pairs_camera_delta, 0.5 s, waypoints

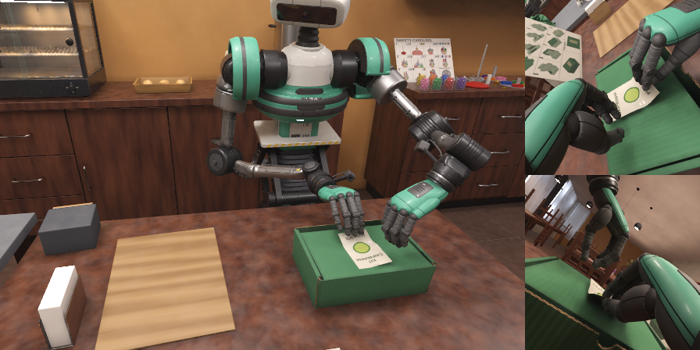R 225 130 822, 23 90 -36, 22 -41 -89, 0, tips 16 40 124, 20 52 126, 4 51 126, -12 48 121, -28 49 109. L 295 131 758, -6 90 43, 95 -8 29, 13, tips 15 -33 124, 21 -60 125, 4 -61 125, -13 -61 122, -28 -63 109. Base. Camera 1331, 2 -90 -44

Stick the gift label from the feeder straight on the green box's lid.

R: position x=+0 y=+1 z=+0 rotation rx=+0.1 ry=+0.0 rz=+0.0 thumb thumb_x=+2 thumb_y=+8 thumb_z=-2 index index_x=+0 index_y=-6 index_z=-2 middle middle_x=+0 middle_y=-3 middle_z=-1 ring ring_x=+0 ring_y=+0 ring_z=+0 | L: position x=-54 y=+34 z=+0 rotation rx=-0.7 ry=+0.0 rz=+0.0 thumb thumb_x=+0 thumb_y=+0 thumb_z=-1 index index_x=+0 index_y=+0 index_z=+0 middle middle_x=+0 middle_y=+0 middle_z=+0 | base forward=+0 left=+0 turn_left=+0.0
